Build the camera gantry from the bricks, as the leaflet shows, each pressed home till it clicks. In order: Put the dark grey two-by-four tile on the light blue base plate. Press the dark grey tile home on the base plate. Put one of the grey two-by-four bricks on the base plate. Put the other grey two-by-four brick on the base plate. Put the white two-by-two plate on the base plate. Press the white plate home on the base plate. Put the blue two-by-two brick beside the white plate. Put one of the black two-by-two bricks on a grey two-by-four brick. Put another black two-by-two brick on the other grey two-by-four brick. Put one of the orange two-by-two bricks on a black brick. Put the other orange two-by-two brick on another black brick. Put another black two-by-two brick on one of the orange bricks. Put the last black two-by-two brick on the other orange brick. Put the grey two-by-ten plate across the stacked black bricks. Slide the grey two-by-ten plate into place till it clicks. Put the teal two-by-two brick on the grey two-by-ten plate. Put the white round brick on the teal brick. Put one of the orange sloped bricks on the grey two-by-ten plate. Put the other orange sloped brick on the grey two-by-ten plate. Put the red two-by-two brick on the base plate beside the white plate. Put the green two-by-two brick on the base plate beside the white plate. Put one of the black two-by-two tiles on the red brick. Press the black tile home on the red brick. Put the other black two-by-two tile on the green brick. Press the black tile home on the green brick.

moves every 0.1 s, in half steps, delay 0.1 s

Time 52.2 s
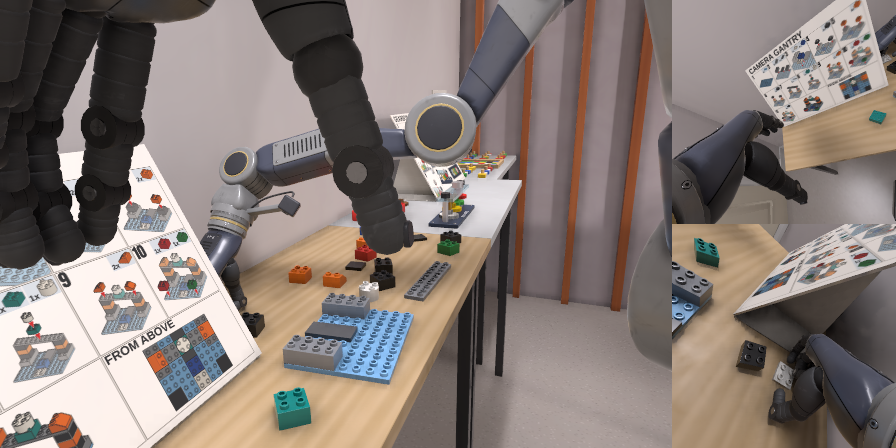C514 R450573398500600500449500414025t516519606i516575607m506543574r490540566l478539559e533508407 L487507292500600500598500481096t515512623i521394624m504394625r487393622l472396602e547522298

Ri500496501
Ri500496501
Ri500495501
Rt500496500i501495501
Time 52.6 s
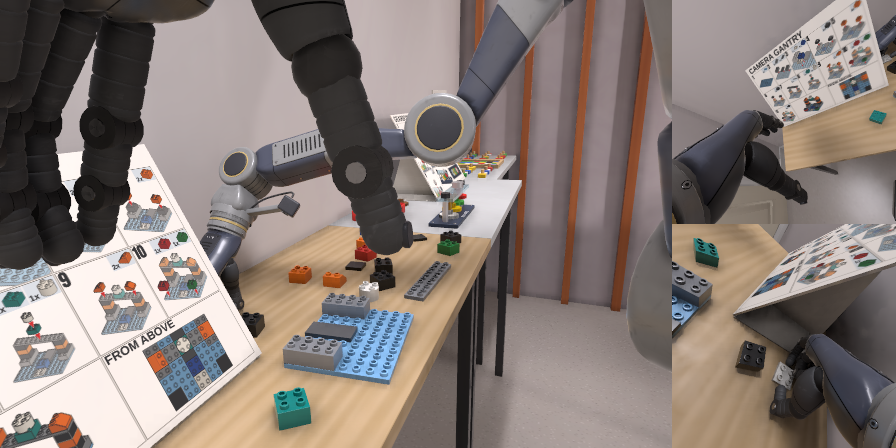C514 R449573398500600500449500414019t516523607i517570607m506543574r490540566l478539559e533508407 L487507292500600500598500481096t515512623i521394624m504394625r487393622l472396602e547522298

Ri501495500
Ri501495500
Ri500495500
Ri500496500
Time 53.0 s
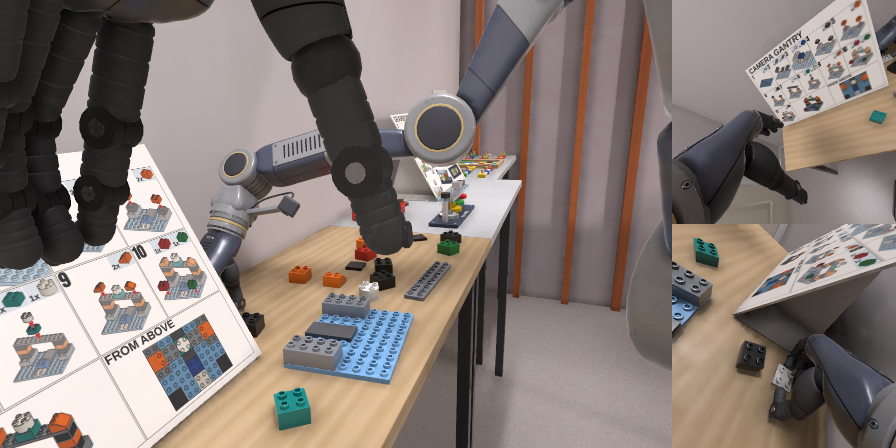C514 R449573398500600500449500414019t516519606i518564607m506543574r490540566l478539559e533508407 L487507292500600500598500481096t515512623i521394624m504394625r487393622l472396602e547522298

Rt500502500i500499500
Rt500506499i500498499m500500498r500500498l501500498
Rt501508498i501495497m500500497r500500497
R504498500m500500497l501500497
R504478498t500504498m500500497r500500497
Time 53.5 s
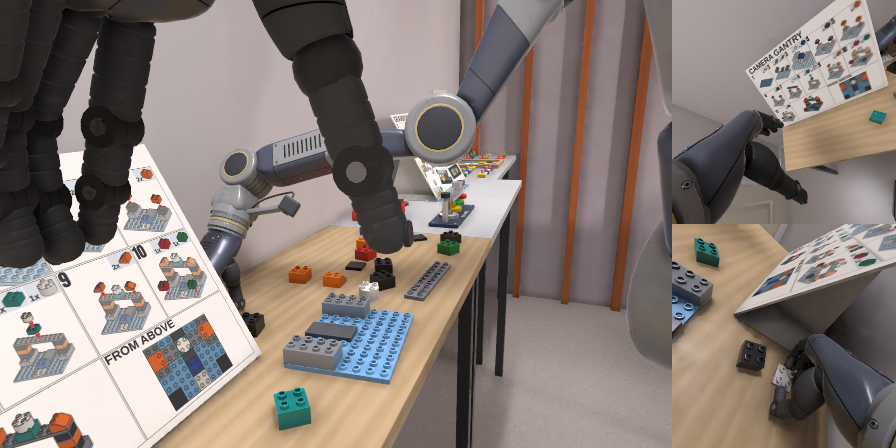C514 R450573398500600500449500414016t517523607i518565608m507543572r490540564l479540558e533508407 L487507292500600500598500481096t515512623i521394624m504394625r487393622l472396602e547522298

R504452498m500500497r500500497l500500498
R512428501m500500497l500500498
R527420505500498500500m500500497r500500497l500500498
R552432509500494500500
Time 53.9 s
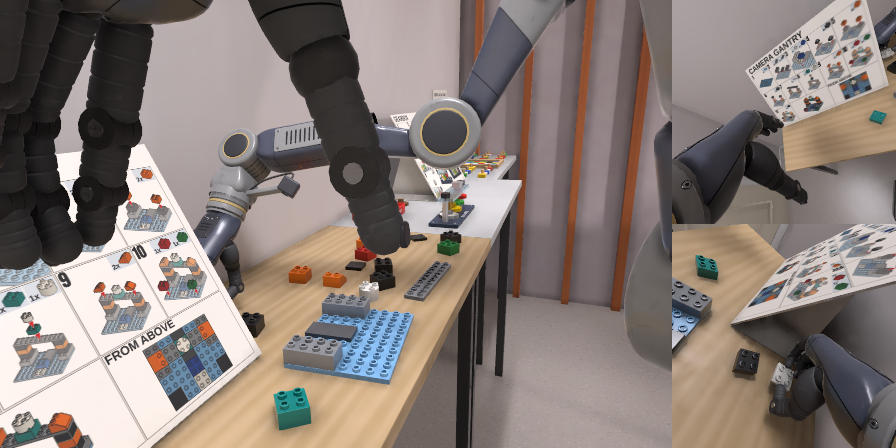C514 R451564398500600500449500414016t518523607i517565608m507543569r491540561l479540555e536510406 L487507292500600500598500481096t515512623i521394624m504394625r487393622l472396602e546522298

R578454513499492498500t498503498m500500497r499500497l500501498
R594476514499492498500
R599490515499490498500
R601498505499490498500m500501498r500501498l500501498
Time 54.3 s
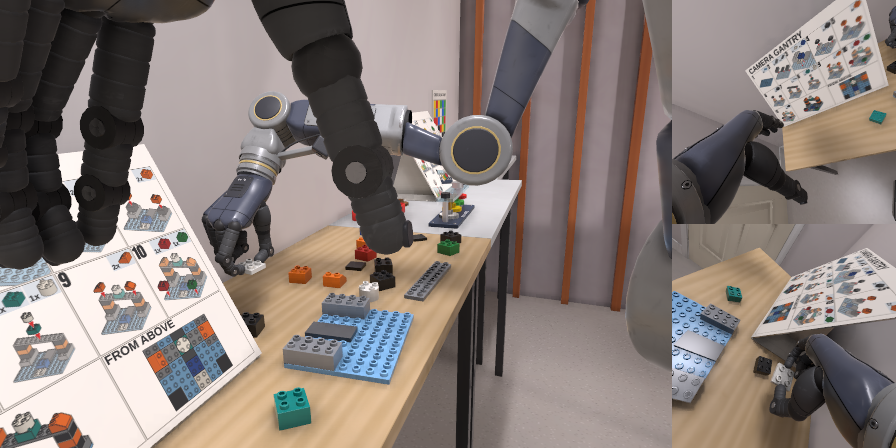C514 R468553401499600500454500411016t517523607i517565608m507543565r490540558l478541553e551518406 L487507292500600500598500481096t515512623i521394624m504394625r487393622l472396602e546522298

R600500492499490498500
R597500476499488498500
R591502459499488498500m500501499r500502499
R583502445499490498500
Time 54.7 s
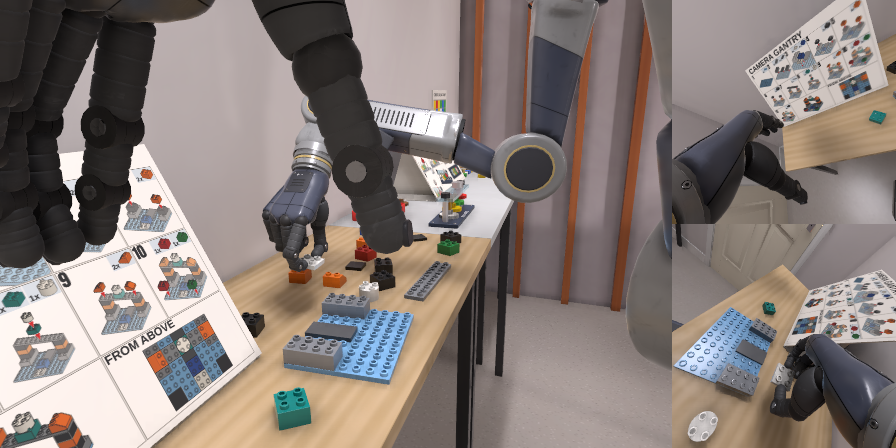C514 R489553398499600500462500408016t517523607i517565608m507545563r490541556l478541551e569522405 L487507292500600500598500481096t515512623i521394624m504394625r487393622l472396602e546522298

R577504437500490500500
R569514434500490500500
R563528436499490498500
R548548452
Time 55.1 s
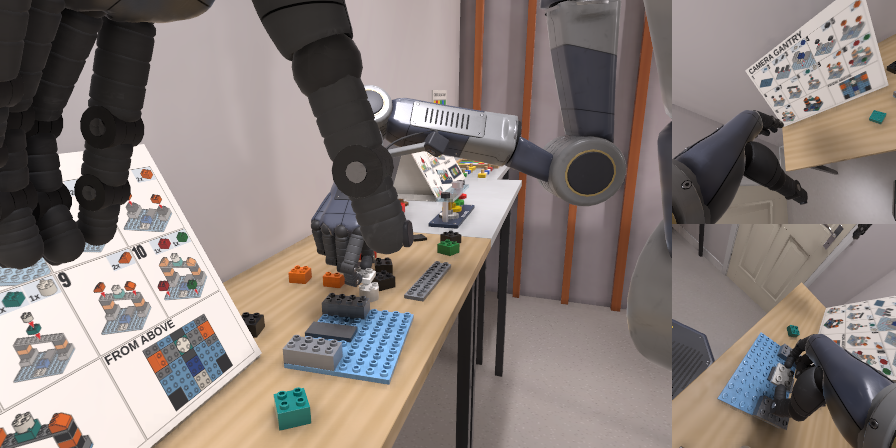C514 R504554386499600500468500405017t517523607i517565608m507545563r490543556l478541551e582523406 L487507292500600500598500481096t515512623i521394624m504394625r487393622l472396602e546522298

R530560469500496500500
R516552486
R505536498
R503520501
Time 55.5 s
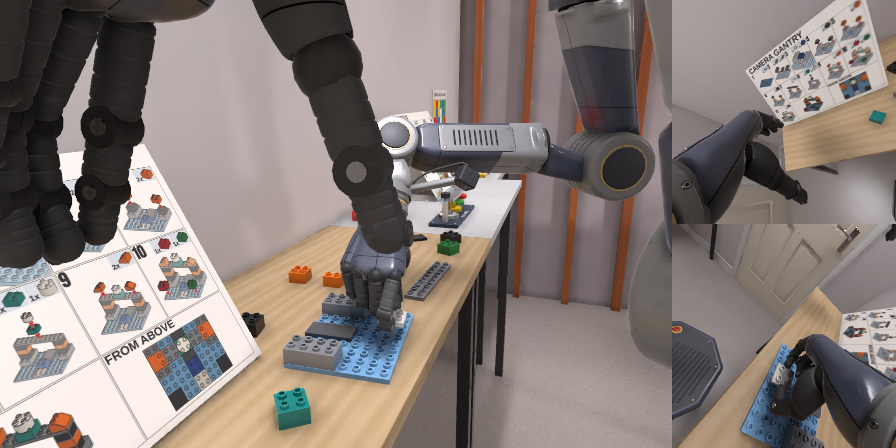C514 R511565378500600501472501404017t517523607i517565608m507545563r490543556l478541551e591522408 L487507292500600500598500481096t515512623i521394624m504394625r487393622l472396602e546522298

R502508499
hold
hold
hold
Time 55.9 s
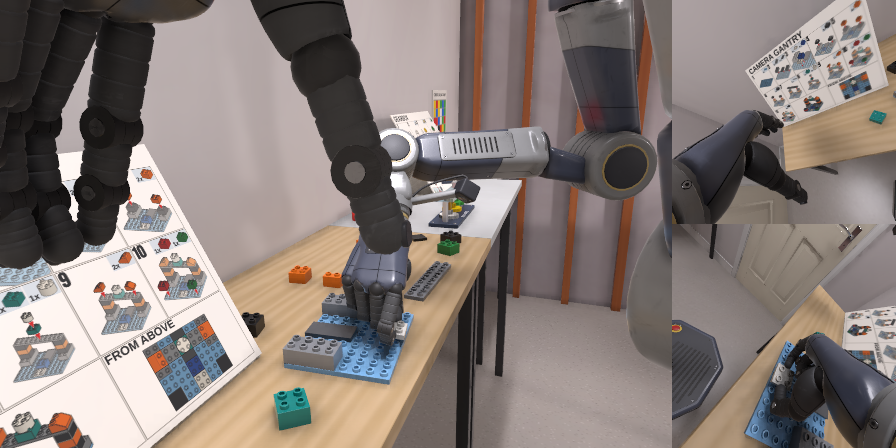C514 R511568378500600500472500404017t517523607i517565608m507545563r490543556l478541551e591522408 L487507292500600500598500481096t515512623i521394624m504394625r487393622l472396602e546522298

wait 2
R498502501500506500500
R496506502500510500500
R499508498
R498508496
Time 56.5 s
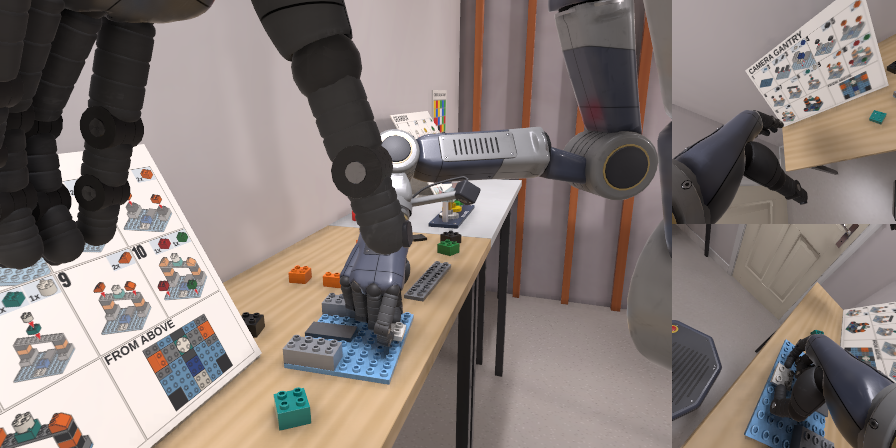C514 R511569378500600500468500405017t517523607i517565608m507545563r490543556l478541551e591522408 L487507292500600500598500481096t515512623i521394624m504394625r487393622l472396602e546522298

R498504501
R498502505
R503500507
R509500505
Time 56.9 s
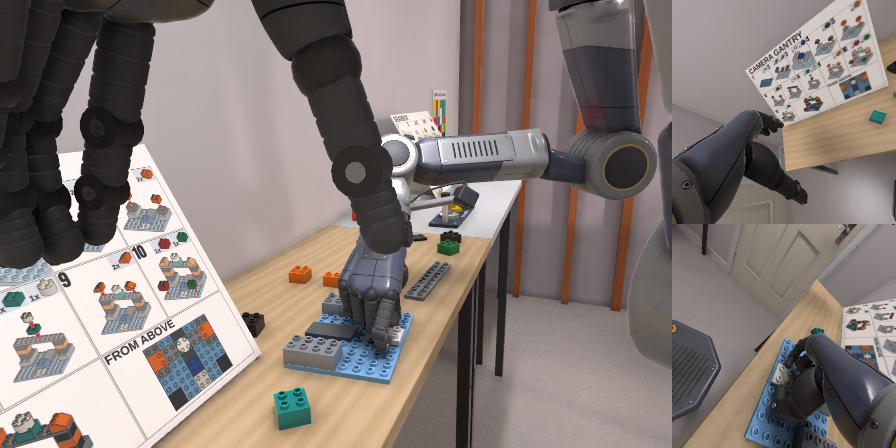C514 R510570378500600500467500405017t517523607i517565608m507545563r490543556l478541551e591522408 L487507292500600500598500481096t515512623i521394624m504394625r487393622l472396602e546522298

R508500499
R506500493
R501500493
R497500497
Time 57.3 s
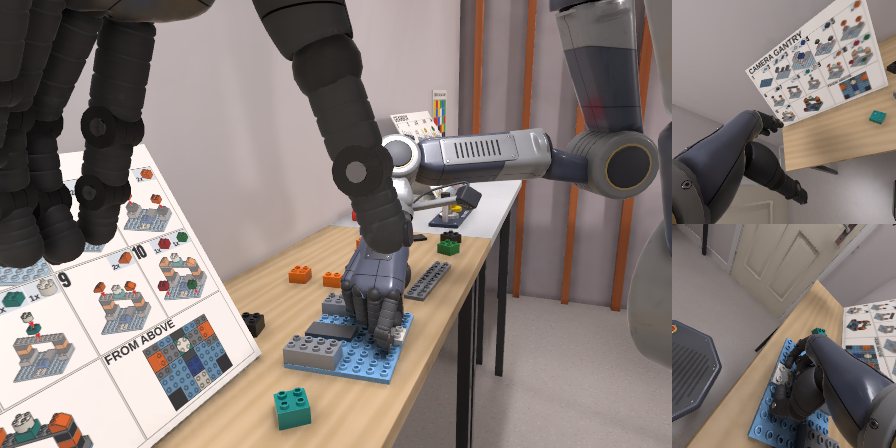C514 R511570378500600500467500405017t517523607i517565608m507545563r490543556l478541551e592522408 L487507292500600500598500481096t515512623i521394624m504394625r487393622l472396602e546522298

R496502502
R500502504
hold
R503502503
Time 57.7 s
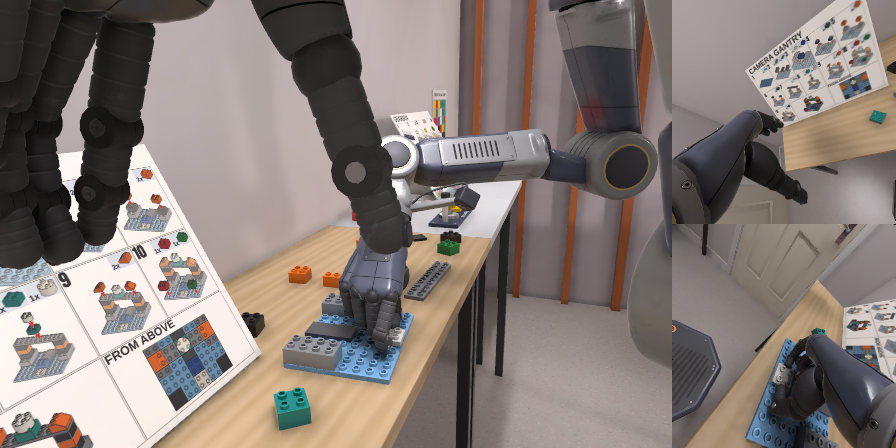C514 R510571378500600500467500405017t517523607i517566608m507545563r490543556l478541551e591522408 L487507292500600500598500481096t515512623i521394624m504394625r487393622l472396602e546522298

hold
Rt498503498
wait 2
R503498501t499501499i501496499
R503496501t501500500i500499500
R503494501t500498500i500502500
R503494501t500497500i500503500
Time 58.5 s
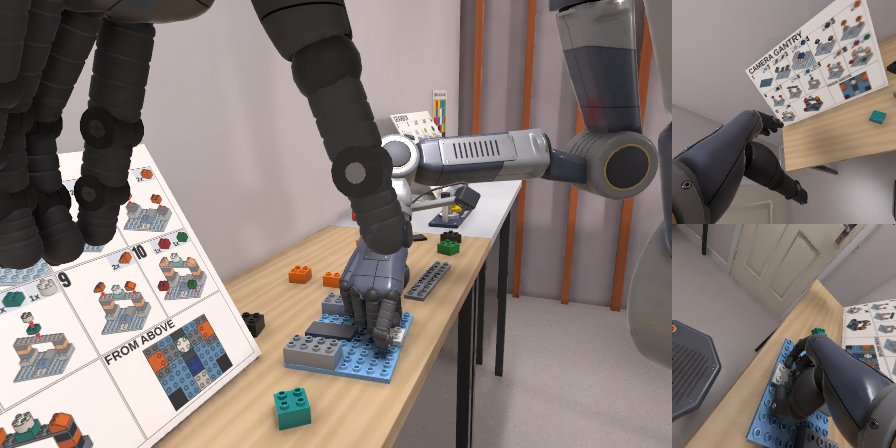C514 R510570378500600501467501406017t516523607i518566608m507545563r490543556l478541551e592522408 L487507292500600500598500481096t515512623i521394624m504394625r487393622l472396602e546522298

R502490499t499496500i499504500
R502484499i499507500m500499503r500499502l500499501
R500484500t500499500m500498507r500499504l500499503
R501488502m500498507r500497505l501497504
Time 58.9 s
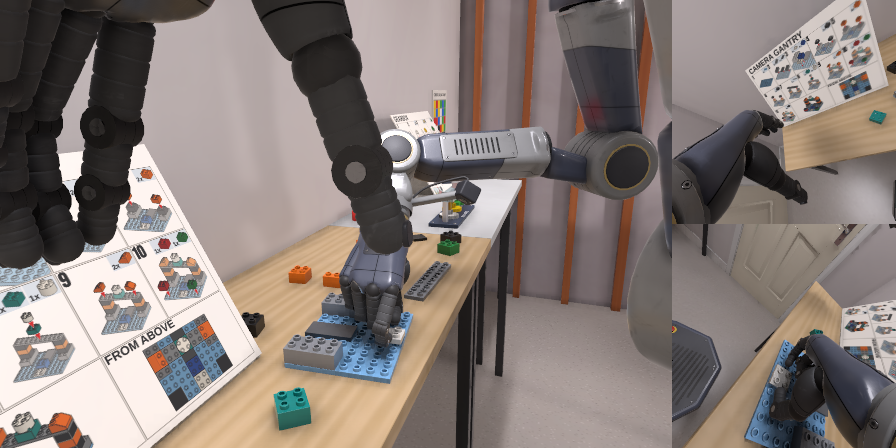C514 R511568378500600500467500405023t516519607i517571608m507545563r490542556l478541551e592522408 L487507292500600500598500481096t515512623i521394624m504394625r487393622l472396602e546522298

Rm500499507r500499506l501499505
Rm500500505
Rr500500504l501500503
Rl500500502
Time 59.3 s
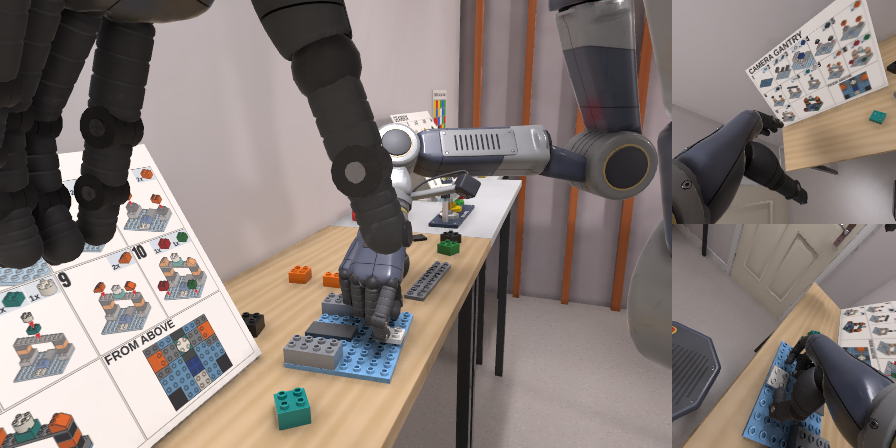C514 R510567378500600500467500405024t516519607i516574608m507543573r490541563l479539557e591522408 L487507292500600500598500481096t515512623i521394624m504394625r487393622l472396602e546522298

Rt500504500i500495500r500500502l500500502
R501502502498502501500t501511500i501488500m500500501
R499504503i501488500
Rt501509499i501494499
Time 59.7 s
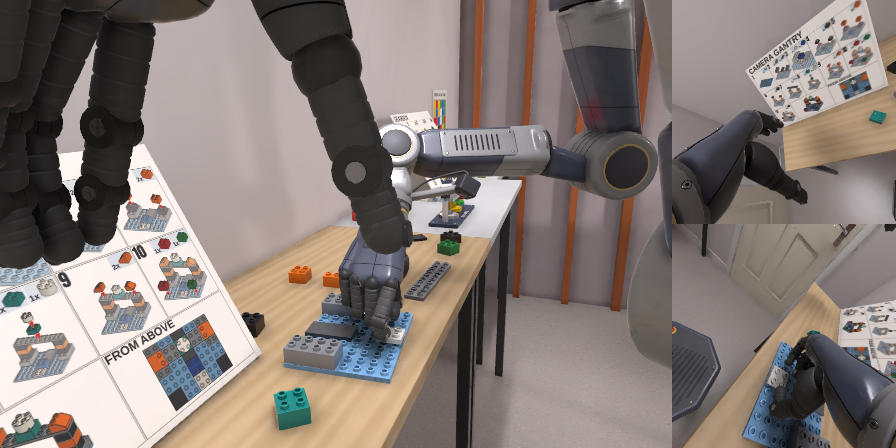C514 R510567378500600500467500406018t517523607i517569608m507543574r490540566l479539559e591522408 L487507292500600500598500481096t515512623i521394624m504394625r487393622l472396602e546522298

R500502500t500505499i500496499
R500502500t500501500i500499500
R500504500t500494499i501495499m500500499r500500499
R503506501t500498500i500499500m500501500r500500501
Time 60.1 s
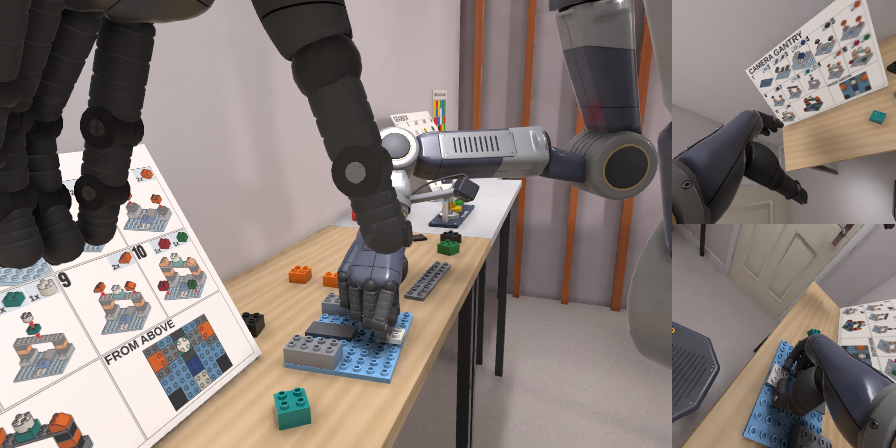C514 R510568378500600500467500406005t517532606i518561608m507543574r490540566l479539559e591522408 L487507292500600500598500481096t515512623i521394624m504394625r487393622l472396602e546522298

R503510501i500499500r500500501
R503512501t500505499i500498499m500500499r500500499l500500499
R503516501t501507498i501495498m500500497r500500497l501500497
R504520500t501507498i501495498
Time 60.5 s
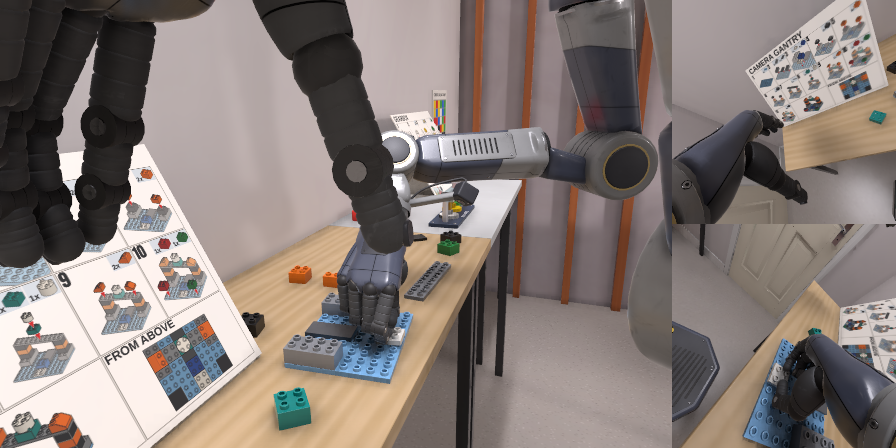C514 R510569378500600500466499406005t517531605i518559607m507544574r490540566l479539559e591522408 L487507292500600500598500481096t515512623i521394624m504394625r487393622l472396602e546522298

R504522500m500500497r500500497l501501497
Rt501502502i500499501m500500497r500500497
Rm500500497r500500497l500500498
Rt500498504i499502503m500500497r500500497l500500498
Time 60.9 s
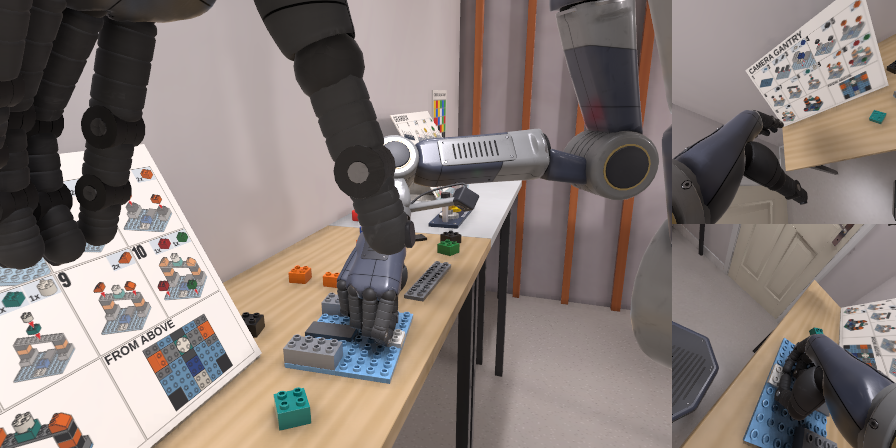C514 R509570378499600499467499406000t517538601i519555603m507544570r490540562l479540555e591522408 L487507292500600500598500481096t515512623i521394624m504394625r487393622l472396602e547522298

R504518505i499503503m500500497l500500498
Rt500497504m500501498r499501499l500501499
Rt500496504i499504503m499500500l500500501
R504514505m500500502r500501501
R504492505t500491506i498508504m500500502r500500502
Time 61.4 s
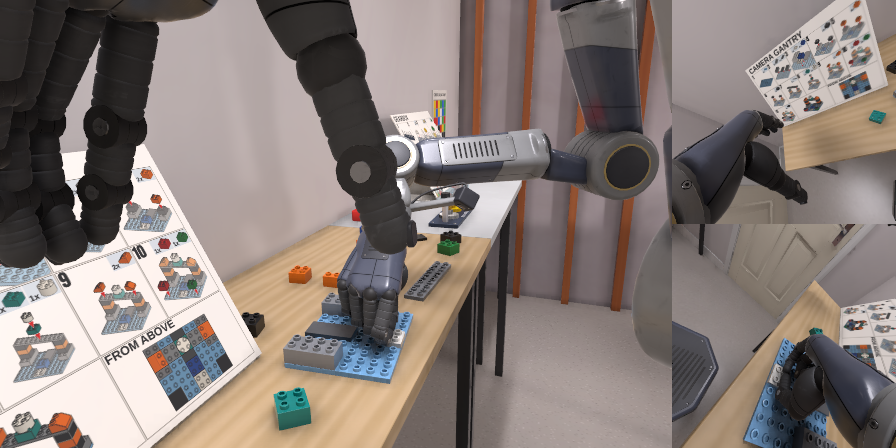C514 R510570378499600499467499406000t517539602i519555604m507544566r490541559l479540553e591522408 L488507292500600500598500481096t515512623i521394624m504394625r487393622l472396602e547522298

R503466503t499486505i498515504m500501504l500499504
R503448501t498483502i498517501m500501504r500500502
R504444500t498487500i498513500m500500505r500500502l500499504
R504452500t500492500m500499504r500500502
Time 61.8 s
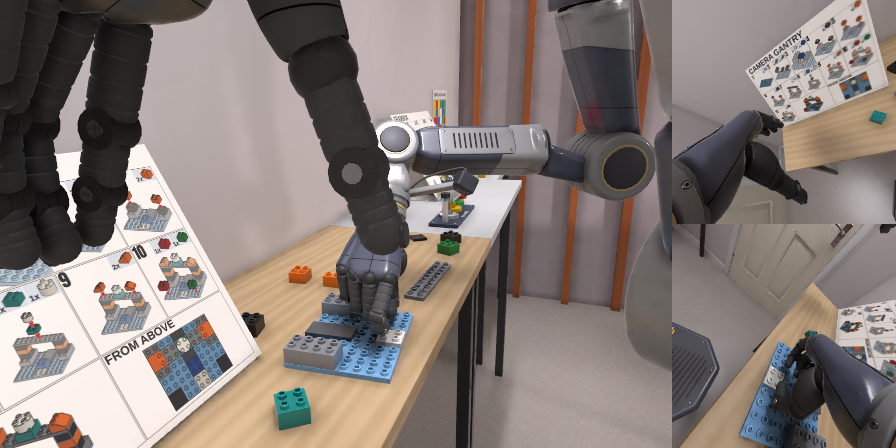C514 R510564378500600500466500406016t516526607i517569608m506545570r490541562l478539557e591522408 L487507292500600500598500481096t515512623i521394624m504394625r487393622l472396602e546522298

R503462501t500497500r500500502
R501478502500500500500r500500502
Rr500500502
hold
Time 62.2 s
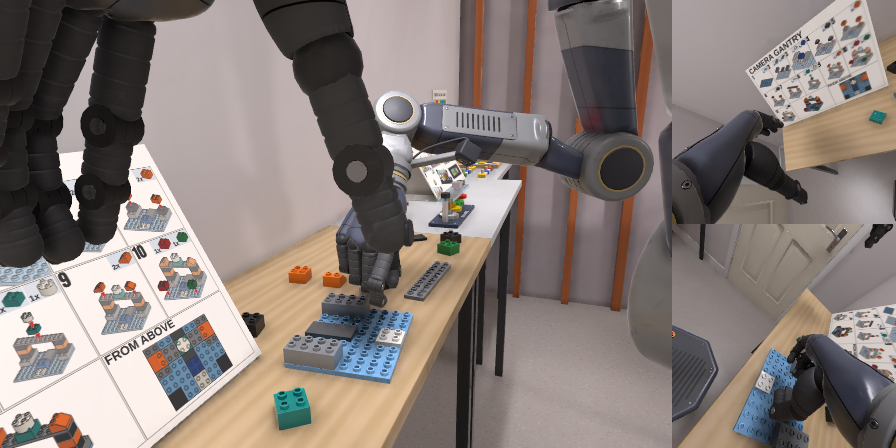C514 R510556379500600500466500406027t516518607i516576608m506544574r490541564l478539559e590522408 L487507292500600500598500481096t515512623i521394624m504394625r487393622l472396602e546522298

R502500499r500499501
hold
hold
R502500499
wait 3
Rt501498503i500503505m500500504
Rt502490512i501512514m499505522
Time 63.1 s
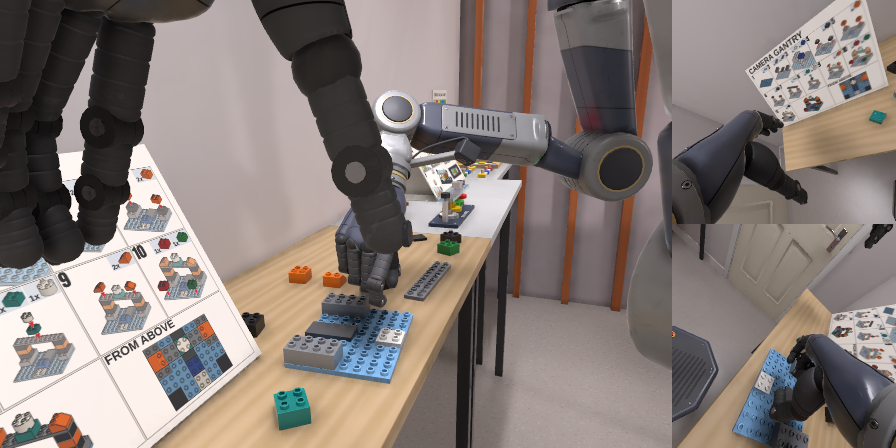C514 R510556378500600500467500406027t516518607i516577608m506544574r490540566l478539559e589522408 L487507292500600500598500481096t515512623i521394624m504394625r487393622l472396602e546522298

Rt502480516i503522516m498528543
Rt498475512i505524510m497551544
Rt498480504i505512503m500549526
Rt499491500i505503501m503536507
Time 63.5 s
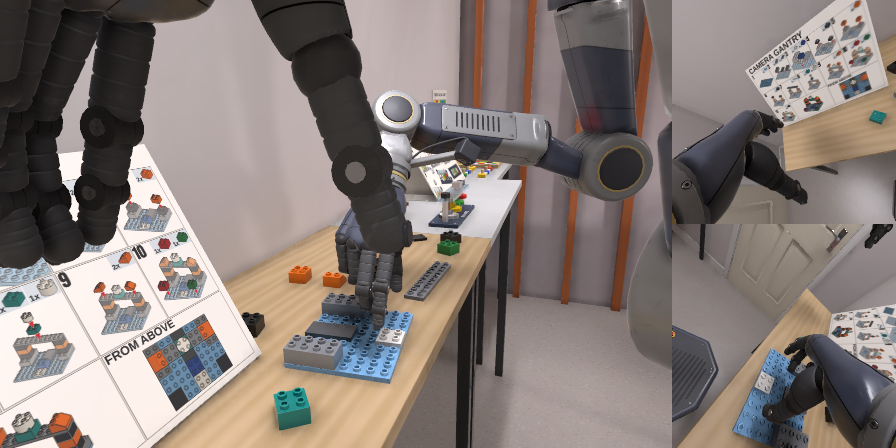C514 R510556378500600500467500406082t516494624i520603624m503580623r490540566l478539559e589522408 L487507292500600500598500481096t515512623i521394624m504394625r487393622l472396602e546522298

Rt499496499i503502500m503518500
hold
Rm500503500
R502500504t500509501i500497501m500495500
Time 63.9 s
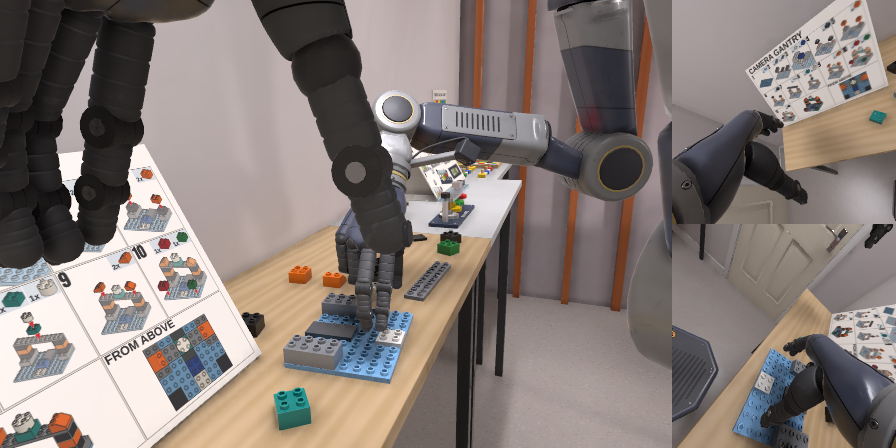C514 R510556378500600500467500406096t515488623i523606624m507606625r490540566l478539559e589522408 L487507292500600500598500481096t515512623i521394624m504394625r487393622l472396602e546522298

R501498522500508500500t500517501i500488501m500488500
R503498545500516500500t500515501m500488500
R505498570500524500500t500512500i500489500m500488500
R505498588500530500500t500507500i500490500m500488500
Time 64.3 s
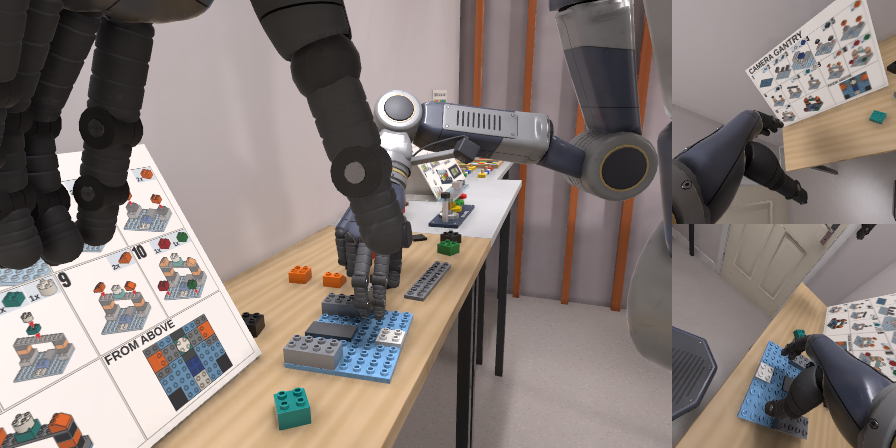C514 R510556388500600500456500410073t515505624i523593626m506593625r490540566l478539559e592522407 L487507292500600500598500481096t515512623i521394624m504394625r487393622l472396602e546522298

R503496598500534500500t500503500i500494500m500493500
R503498599500536500500t500508500i500499500m500499500
R503498599500534500500t500503500i500499500m500497500
R503496599502534499500i500496500m500496500
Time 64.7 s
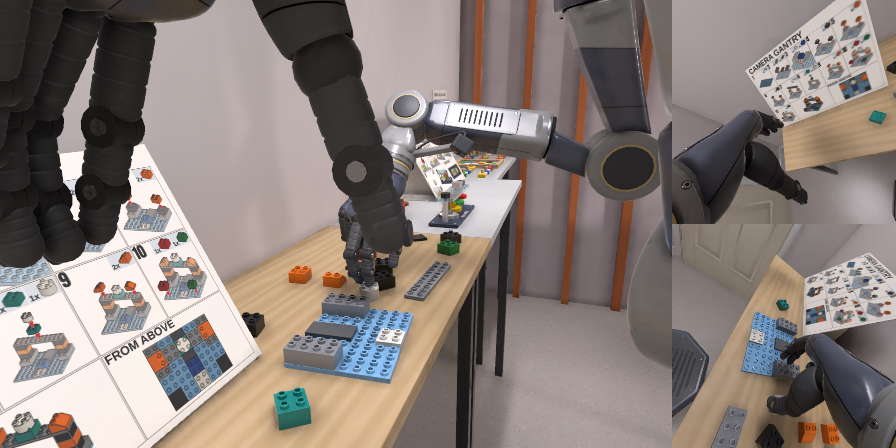C514 R510555407499600499436499423060t515512624i523587626m506586625r490540566l478539559e594521405 L487507292500600500598500481096t515512623i521394624m504394625r487393622l472396602e546522298

R503496599502536499500i500497500
R503498599500536500500i500496500
R503498599500534500500t500504500i501500500m500498500
R504496601502534499500t501500500i500498500m500499500
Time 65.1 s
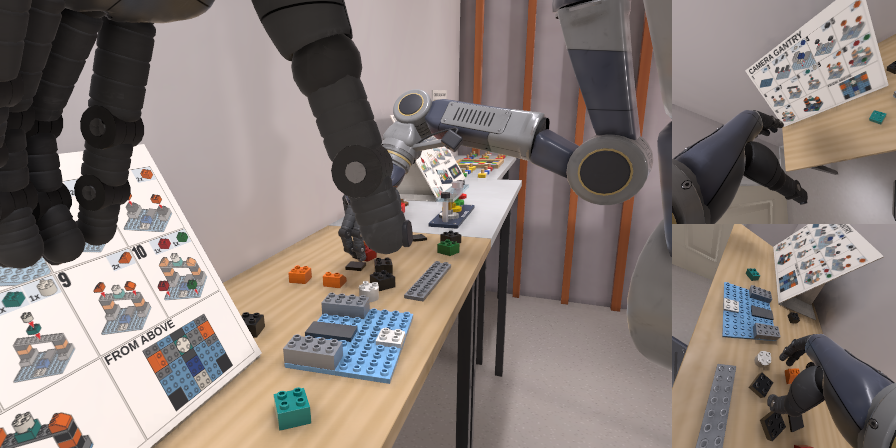C514 R510554429499600499418499443056t515512624i523583626m506582625r490540566l478539559e589522402 L487507292500600500598500481096t515512623i521394624m504394625r487393622l472396602e546522298

R502496602503536501500t500499500i500499500
R503498599502536499500t500498500m500501500
R503496599502534499500
R503496599500534500500e434496519
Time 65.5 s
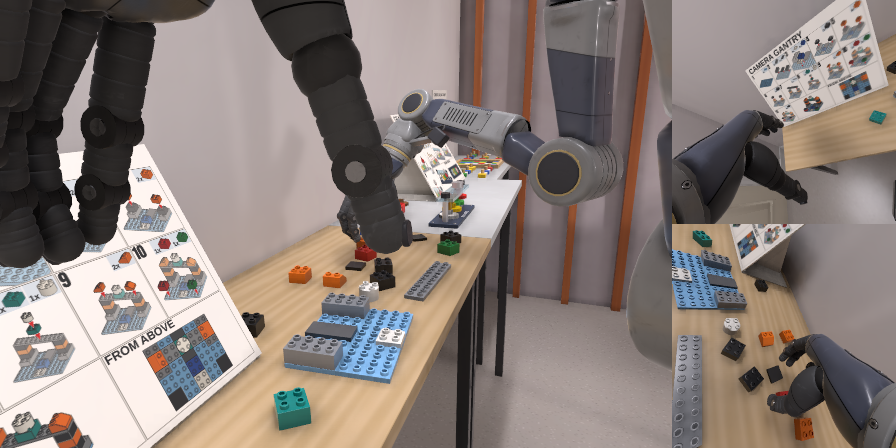C514 R511554452500600500406500467055t515512624i523582626m506582625r490540566l478539559e578523404 L487507292500600500598500481096t515512623i521394624m504394625r487393622l472396602e546522298

R503496599500534500500e431492522
R503496598502534499500e434490530
R503496599502536499500
R503496599502536499500
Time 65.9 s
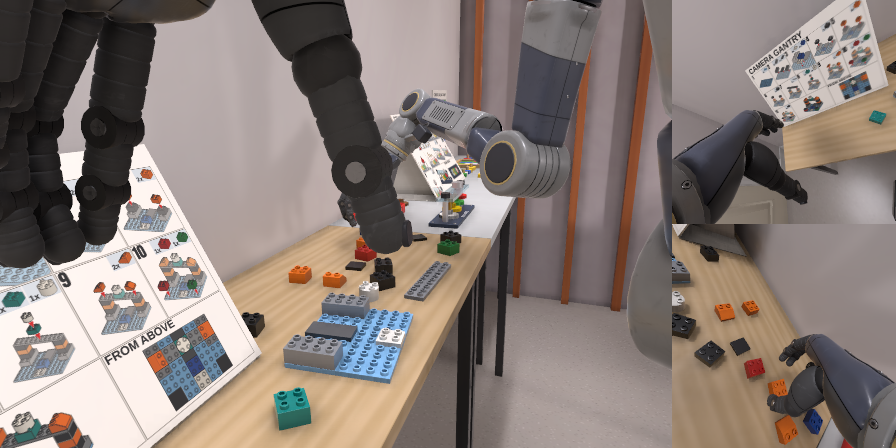C514 R511553474500600499400500493055t515512624i523582626m506582625r490540566l478539559e563521410 L487507292500600500598500481096t515512623i521394624m504394625r487393622l472396602e547522298

R503498599502536499500
R503500598502534499500
R504506591503532501500
R502514578503528501500
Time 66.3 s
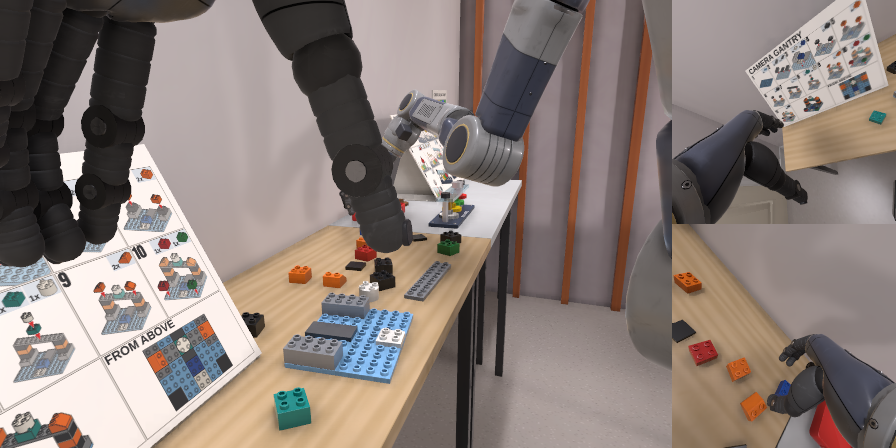C514 R511554496500600499402500519055t515512624i523582626m506582625r490540566l478539559e552517420 L487507292500600500598500481096t515512623i521394624m504394625r487393622l472396602e546522298

R501520550502518499500
R502522523502510499500
R501516506
R502506499
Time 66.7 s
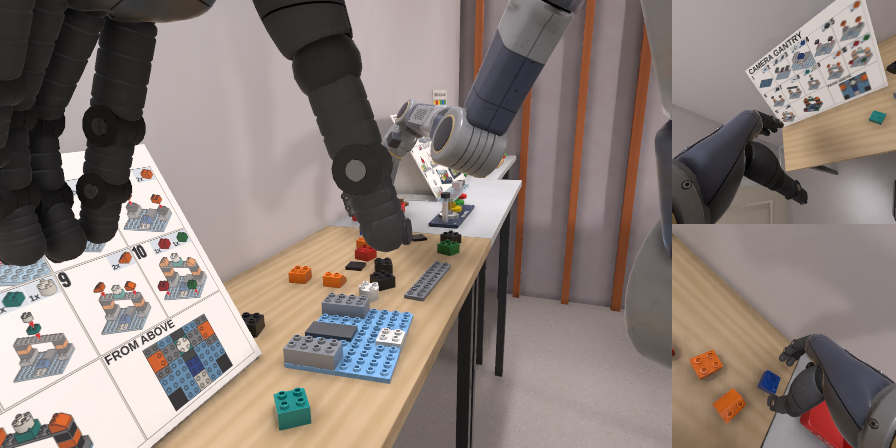C514 R511558506500600499405500531055t515512624i523582626m506582625r490540566l478539559e548514426 L487507292500600500598500481096t515512623i521394624m504394625r487393622l472396602e546522298

R501502497
hold
hold
hold
hold
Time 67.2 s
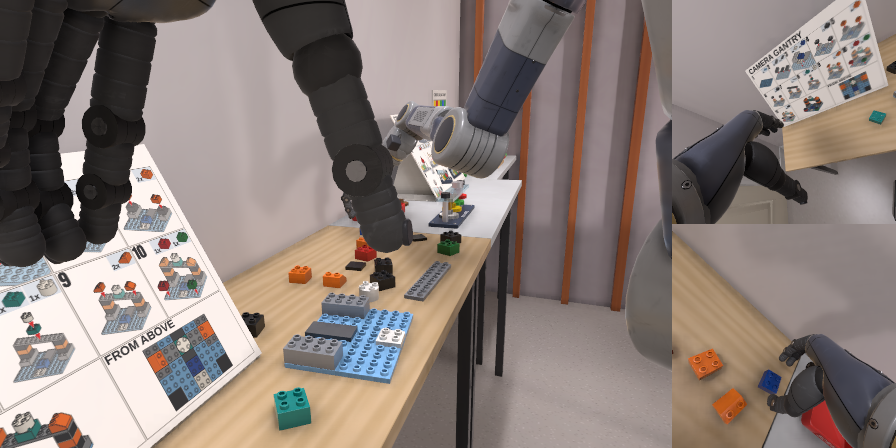C514 R511559506500600500405500531055t515512624i523582626m506582625r490540566l478539559e548514426 L487507292500600500598500481096t515512623i521394624m504394625r487393622l472396602e546522298

R504516498500498500500t500505500i500496500m500495500
R504532498500496500500
R504534498t500501500i500499500m500499500
R502528499t500506499i500497499m500498499r500500499
